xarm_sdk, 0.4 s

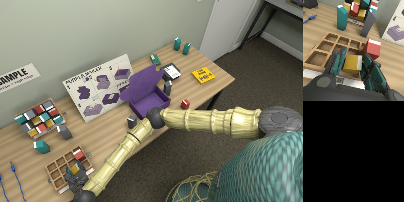R 816 157 63, 72 -39 -57, -48 -88 0, 47. Base. Camera 391 220 1053, 20 -52 -83, -91 -41 4
arm.set_servo_cartesian([816.1, 157.5, 63.2, 180.0, -55.1, -28.5])
arm.set_gripper_position(357)
base.move(0.0, 0.0, 0.0)

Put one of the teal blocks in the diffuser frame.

arm.set_servo_cartesian([816.0, 157.8, 87.5, 179.9, -55.0, -28.5])
